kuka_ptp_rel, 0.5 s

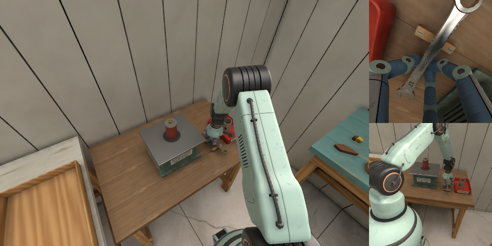R joints 26 52 90 6 29 -124, 472 -257 48, 3 -3 -100, -5 100 -3, 8, tips 0 -26 146, 5 2 145, -5 2 145. Torso joints 271. Base. Camera 43 171 820, 60 -34 -73, -49 -87 0

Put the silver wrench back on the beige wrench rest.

PTP_REL {A1 -0.42, A2 1.49, A3 -0.04, A4 -0.81, A5 -2.44, A6 0.54}
GRIP(14.7)
